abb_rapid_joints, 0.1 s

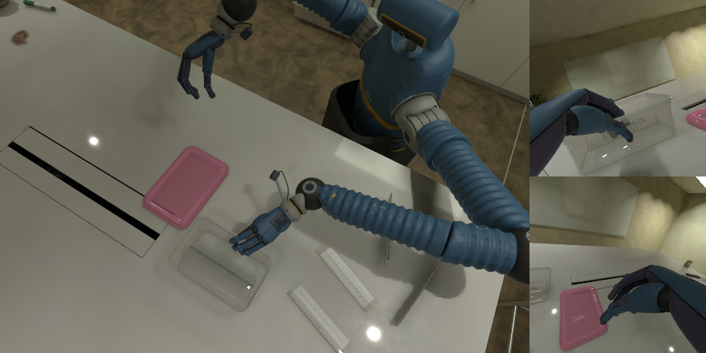R joints 125 25 -81 96 -102 70 -91, 739 119 1284, 13 50 -85, 99 -4 14, 26, tips 15 21 145, 23 62 143, 6 62 143, -11 62 138. L joints -9 117 19 127 26 -63 128, 734 472 1091, 73 0 -69, -54 -61 -58, 7, tips 16 -31 144, 24 -54 143, 6 -52 142, -10 -50 138. Torso joints 237. Camera 752 733 1974, -14 -43 -89, -97 25 3
T_ROB_R: MoveAbsJ [125.4,25.2,-81.2,95.9,-102.1,70.0,-91.4], vmax, fine, tool0;
T_ROB_R: g_MoveTo 25.5;
T_ROB_R: Set_thumb [14.7,21.3,144.8];
T_ROB_R: Set_index [22.8,61.7,142.5];
T_ROB_R: Set_middle [6.4,61.8,142.7];
T_ROB_R: Set_ring [-10.9,62.2,137.6];
T_ROB_L: MoveAbsJ [-9.2,116.6,18.9,126.6,25.7,-62.8,128.3], vmax, fine, tool0;
T_ROB_L: g_MoveTo 7.2;
T_ROB_L: Set_thumb [15.8,-30.7,144.0];
T_ROB_L: Set_index [24.0,-54.2,142.5];
T_ROB_L: Set_middle [6.4,-51.7,142.3];
T_ROB_L: Set_ring [-10.2,-49.8,138.0];
Set_torso [237.2];

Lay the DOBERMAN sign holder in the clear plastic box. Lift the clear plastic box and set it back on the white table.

T_ROB_R: g_MoveTo 25.6;
T_ROB_R: Set_thumb [14.8,22.0,145.0];
T_ROB_R: Set_index [22.8,61.3,142.6];
T_ROB_R: Set_middle [6.4,61.9,142.6];
T_ROB_R: Set_ring [-10.9,61.8,137.5];
T_ROB_L: g_MoveTo 27.1;
T_ROB_L: Set_thumb [14.8,-18.7,145.0];
T_ROB_L: Set_index [23.0,-64.2,142.5];
T_ROB_L: Set_middle [6.4,-62.7,142.3];
T_ROB_L: Set_ring [-10.2,-63.8,138.0];
